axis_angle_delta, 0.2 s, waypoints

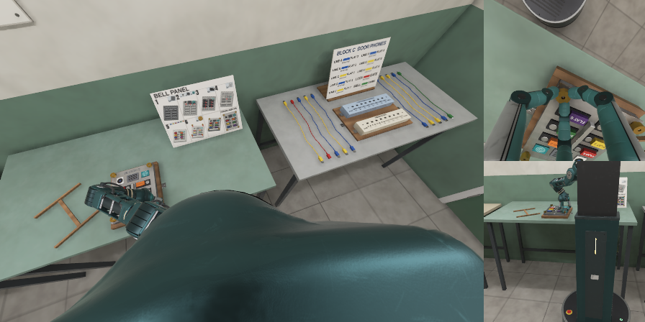R 397 311 908, 1 0 -100, 1 100 0, 16, tips 0 -19 152, 13 8 151, -13 7 151. Base. Head -17 62. Camera 93 -17 1706, 45 -14 -88, -30 -96 0

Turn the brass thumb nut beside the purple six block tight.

position: -0.1 -0.2 0.2; rotation: 0.01 0.02 -1.00 29.5; gripper: 2.3; thumb: 0.0 3.1 -1.9; index: -3.3 -2.0 -2.8; middle: 3.3 -2.0 -2.9
base: 0.0 0.0 0.0
head: 0.1 0.0
